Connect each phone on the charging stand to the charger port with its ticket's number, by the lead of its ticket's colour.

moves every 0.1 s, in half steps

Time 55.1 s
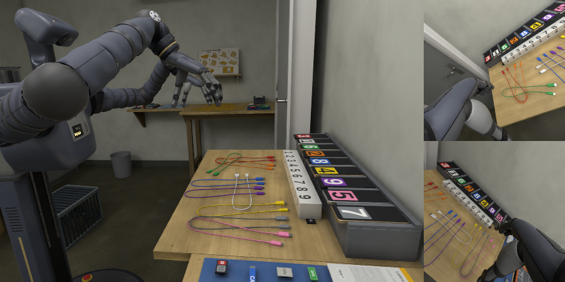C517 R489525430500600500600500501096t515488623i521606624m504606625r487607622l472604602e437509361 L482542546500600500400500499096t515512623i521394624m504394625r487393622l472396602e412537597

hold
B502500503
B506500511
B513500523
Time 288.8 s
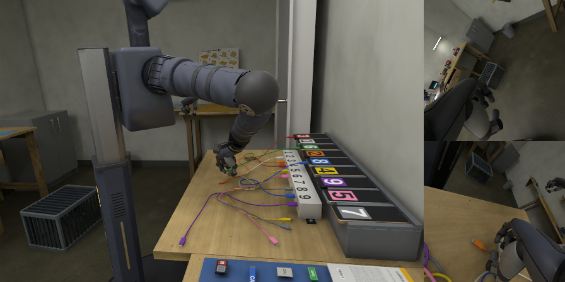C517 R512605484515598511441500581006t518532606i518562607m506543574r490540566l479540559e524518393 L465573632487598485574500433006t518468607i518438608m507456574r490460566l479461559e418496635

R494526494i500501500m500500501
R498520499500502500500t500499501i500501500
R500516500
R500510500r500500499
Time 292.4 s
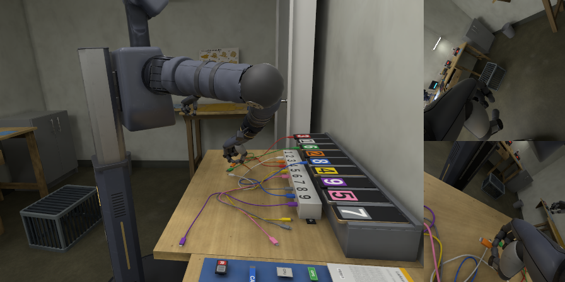C517 R520593486510598517415500552000t517539607i519552609m507545562r490543556l478542551e529515397 L465573632487598485574500433006t518468607i518438608m507456574r490460566l479461559e418496635

R539496509500444500500t505525481
R540496507500444500500t505525480i506476479
R540496510500444500500
R540496510498444499500t505526479i506475477
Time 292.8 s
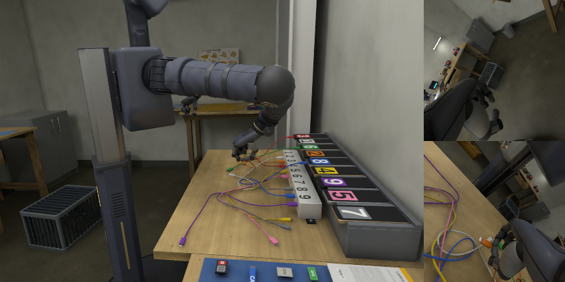C517 R529592488502598520401500512000t517539607i519552609m507545563r490543556l478542551e538516408 L465573632487598485574500433006t518468607i518438608m507456574r490460566l479461559e418496635

R540496510498444499500
R542496509500444500500e534496564
R540496507500444500500t505527478m500500499
R539496509498444499500
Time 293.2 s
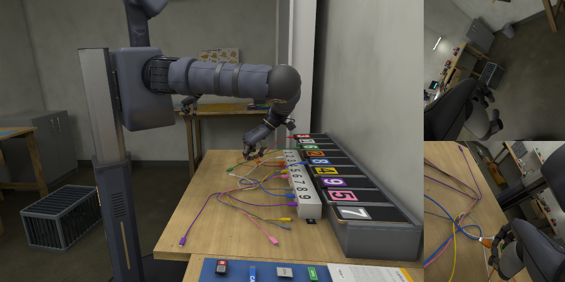C517 R537591490494598519405500470000t517540607i519552609m507545563r490543556l478542551e545516422 L465573632487598485574500433006t518468607i518438608m507456574r490460566l479461559e418496635

R540498510499444497500
R540496510501444498500
R540496510500444500500
R540496510498444499500
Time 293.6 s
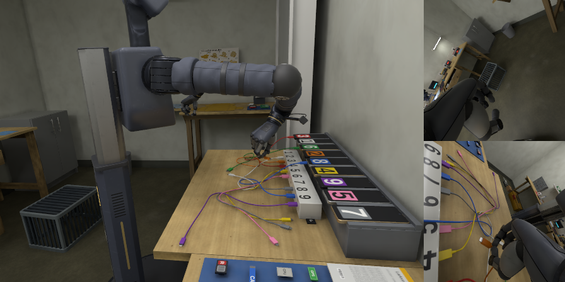C517 R546590492486598515426500433000t517540607i519553609m507545562r490543556l478542551e549516435 L465573632487598485574500433006t518468607i518438608m507456574r490460566l479461559e418496635

R539496509498444499500
R538496511500444500500
R538496511501446498500e507480546
R539496509501448498500e506464545
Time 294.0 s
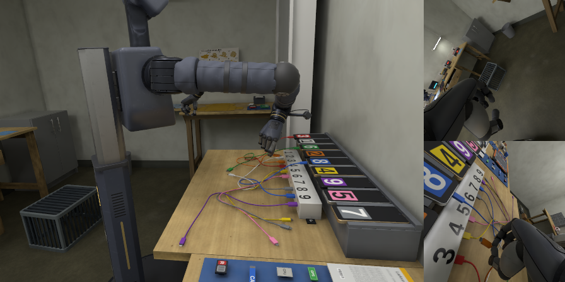C517 R554589494482598508460500409000t517540607i519553609m507545562r490543556l478542551e551513445 L465573632487598485574500433006t518468607i518438608m507456574r490460566l479461559e418496635

R548500505500456500500e503474537
R553506501500466500500
R550508498498480499500
R541506497
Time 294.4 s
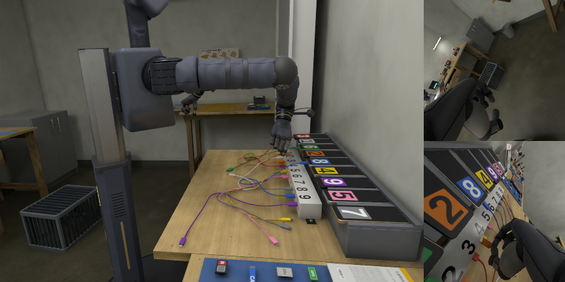C517 R565590494480598503484500401000t517540607i519553609m507545562r490543556l478542551e552510452 L465573632487598485574500433006t518468607i518438608m507456574r490460566l479461559e418497635

R521506496
R507502497501500498500
hold
hold
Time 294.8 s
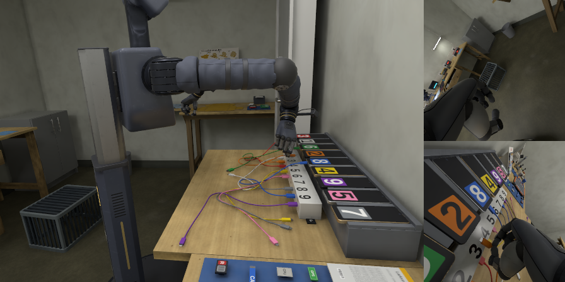C517 R568591494481598503485500401000t517540607i519553609m507545562r490543556l478542551e552511453 L465573632487598485574500433006t518468607i518438608m507456574r490460566l479461559e418496635

R506496501501508503500
R514494499500514507500
R521494496500514507500
R525496497501512505500
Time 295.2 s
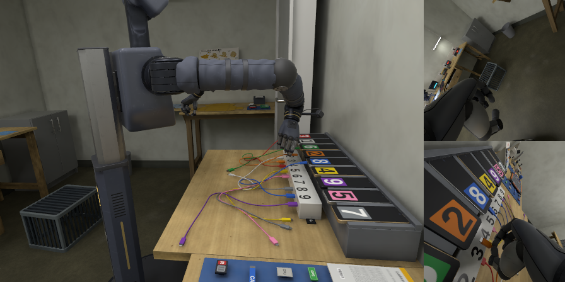C517 R571590494477597505477499403000t517540607i519553609m507545562r490543556l478542551e552512454 L465573632487598485574500433006t518468607i518438608m507456574r490460566l479461559e418497635

R521498496
R513500498
R510500499
R510500499
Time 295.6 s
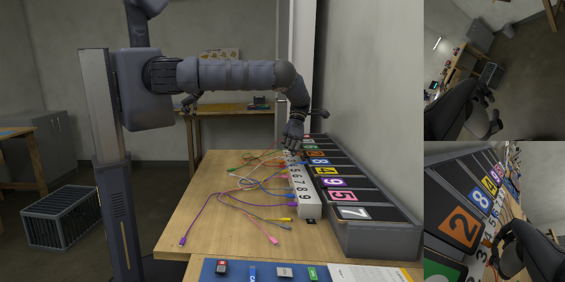C517 R574590493476597506475499403000t516540607i519552609m507545562r490543556l478542551e552512455 L465573632487598485574500433006t518468607i518438608m507456574r490460566l479461559e418497635

R508500498i506474476
hold
hold
R513500498
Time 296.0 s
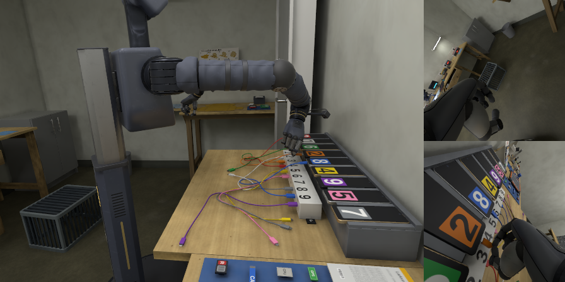C517 R574589493476597506475499403000t516540607i519553609m507545562r490543556l478542551e552513455 L465573632487598485574500433006t518468607i518438608m507456574r490460566l479461559e418496635

R516500496
R519500495
R521502496
hold
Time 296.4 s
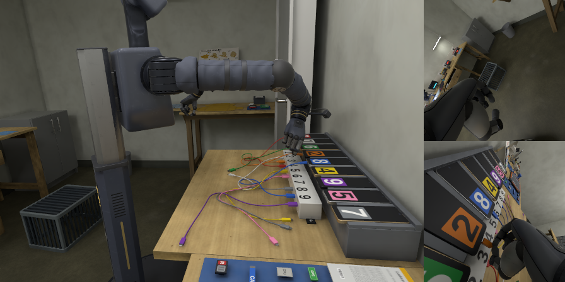C517 R575589493476597506475499403000t515541607i519553609m507545562r490543556l478542551e552513456 L464573632487598485574500433006t518468607i518438608m507456574r490460566l479461559e418496635

hold
hold
hold
R503498499t507526478i507474476
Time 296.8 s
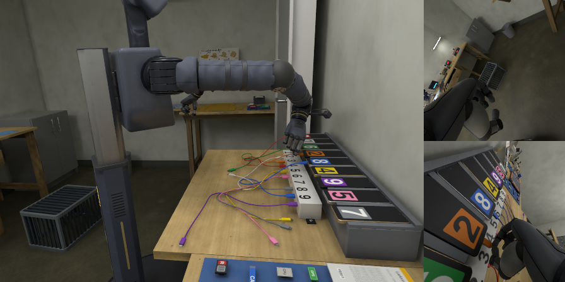C517 R576589493476597506475499403000t515541607i519553609m507545562r490543556l478542551e552513456 L465573632487598485574500433006t518468607i518438608m507456574r490460566l479461559e418497635

R493498500500500500500t506519485i505481483m500499503r500499502l500499501
R490500501t503505494i501496493m500498507r500499504l501499503
Rt502493500i499508498m500498508r500496507l501498507
R495498501t502490501i499510499m499500508r500498507l500499504
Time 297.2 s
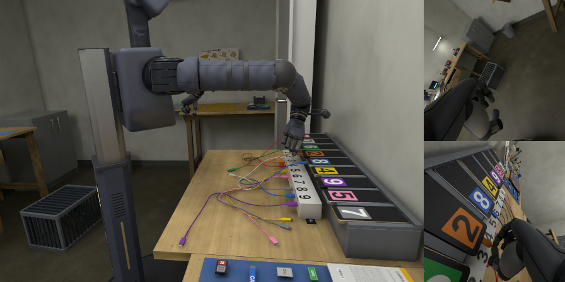C517 R575590493476597506475499403000t517539605i519554606m507543569r490541560l479540554e552512455 L465573632487598485574500433006t518468607i518438608m507456574r490460566l479461559e418497635

R495494501t501494501i499506501
R493482500499504497500t500495500i499505501m500500502r500500502l500500502
R489470503500510493500m500500501r500500502e502468489
R480470507498522492500e500462493 Le500496500
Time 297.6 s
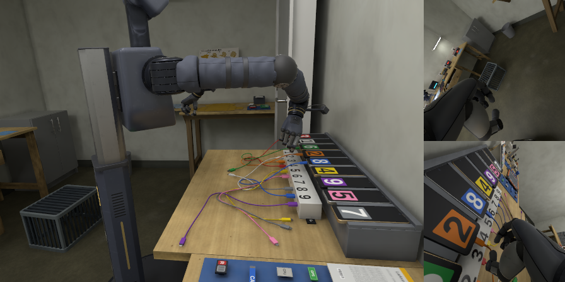C517 R572585494480598507470500405007t518531606i518563608m506543574r490540566l478540558e552509454 L465573632487598485574500433006t518468607i518438608m507456574r490460566l479461559e418496635

R469480509497534493500l500500501e500476493
R462496512499546497500
R457506517500554500500
R452512518499560502500
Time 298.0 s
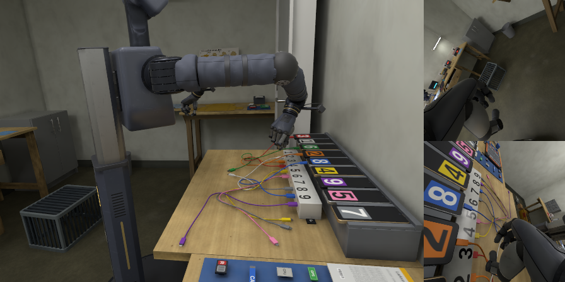C517 R564585498485598511438500422008t517530606i518564608m506543574r490540566l478540559e552507451 L465573632487598485574500433006t518468607i518438608m507456574r490460566l479461559e418496635

R451514520500564500500l501499501
R451512520502566501500
R448512520502564501500
R448512520500564500500
